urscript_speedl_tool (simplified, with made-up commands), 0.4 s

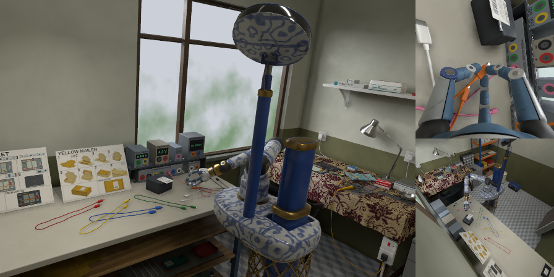R -54 764 1783, -86 50 9, -14 -41 90, 13, tips 0 -17 146, 9 5 143, -14 7 146. Base. Camera 818, 2 26 97, 100 -9 0

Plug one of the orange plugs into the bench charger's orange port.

speedl(in_tool([-0.063, 0.129, -0.058, -0.26, -0.31, 0.24]), a=5)
rq_move(255)
set_thumb([0.000, 0.000, 0.000])
set_index([0.000, 0.000, 0.000])
set_middle([0.000, 0.000, 0.000])
set_base([0.000, 0.000, 0.000])
